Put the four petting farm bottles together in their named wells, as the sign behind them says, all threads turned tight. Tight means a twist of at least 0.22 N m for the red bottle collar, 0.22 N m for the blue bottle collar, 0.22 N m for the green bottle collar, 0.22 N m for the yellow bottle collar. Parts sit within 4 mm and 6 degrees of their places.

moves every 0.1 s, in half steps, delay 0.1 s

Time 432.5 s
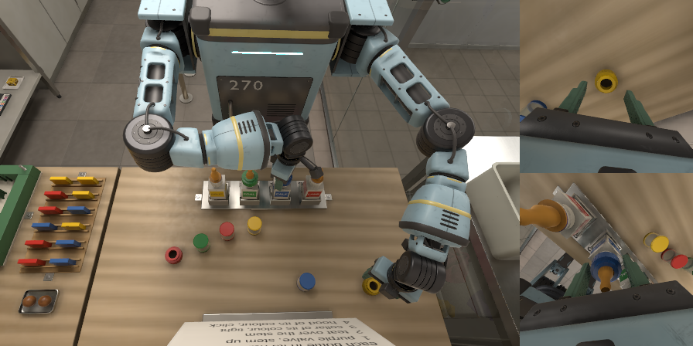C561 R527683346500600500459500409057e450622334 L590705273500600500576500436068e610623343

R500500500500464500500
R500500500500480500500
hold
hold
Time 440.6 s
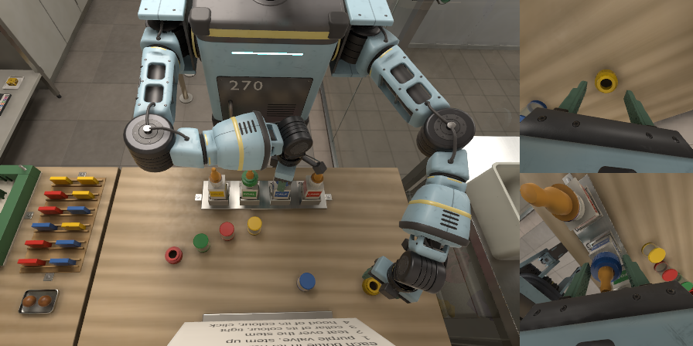C561 R527684346500600500477500403058e450622334 L590705273500600500576500436068e610623343

R500500500500480500500
hold
hold
R500500500500500500481
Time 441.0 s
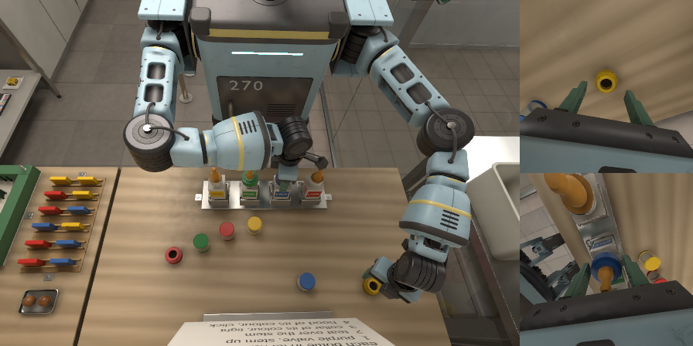C561 R527684346500600500490500400058e450622334 L590705273500600500576500436068e610623343

hold
hold
hold
R500500500500504500500
R500500500500524500500
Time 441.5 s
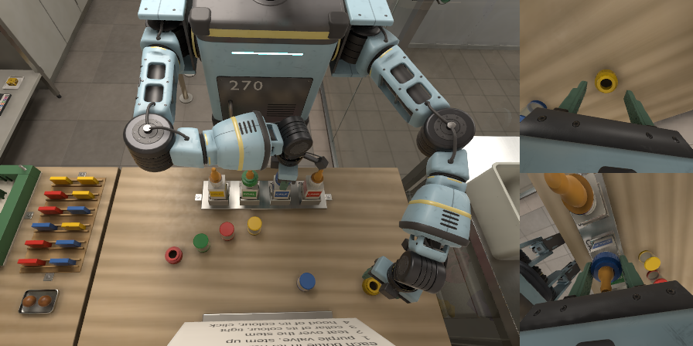C561 R527684346500600500490500400047e450622334 L590705273500600500576500436068e610623343

R500500500500548500500
R500500500500574500500
R500500500500596500500
R498500498500606500500
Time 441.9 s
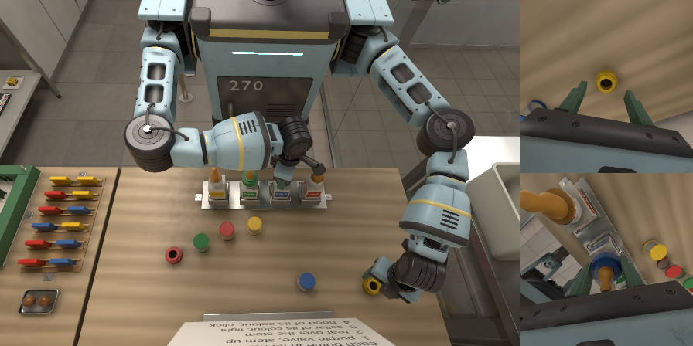C561 R527684346500600500457500410047e450623334 L590705273500600500576500436068e610623343

R498500498500608500500
R500500500500608500500
R500500500500606500500
R500500500500606500500
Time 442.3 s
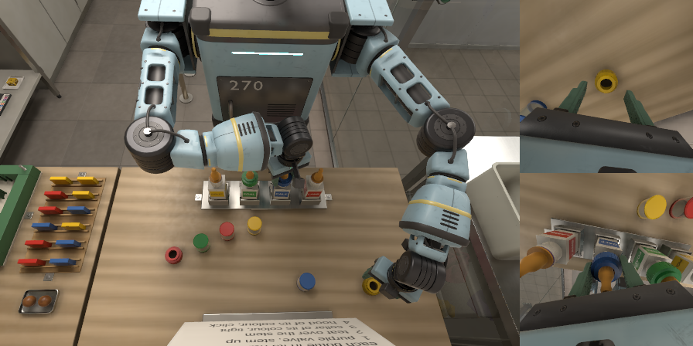C561 R527684346500600500405500469047e450625334 L590705273500600500576500436068e610623343

R500500500500608500500
R500500500498608500500
R500500500498608500500
R500500498500608498500
